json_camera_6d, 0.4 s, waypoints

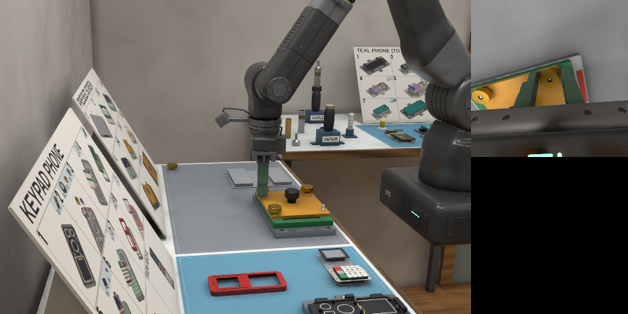R 57 64 1161, -2 96 28, 3 -28 96, 33. Base. Camera 424, 2 -96 -27
{"arm": {"position": [0.057, 0.064, 1.161], "rotation": [-0.999, -0.023, 0.024, 0.030, -0.277, 0.961], "gripper": 0.033}, "base": [0.000, 0.000, 0.000]}

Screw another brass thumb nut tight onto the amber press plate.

{"arm": {"position": [0.057, 0.064, 1.161], "rotation": [-0.999, -0.030, 0.038, 0.045, -0.275, 0.960], "gripper": 0.016}, "base": [0.000, 0.000, 0.000]}
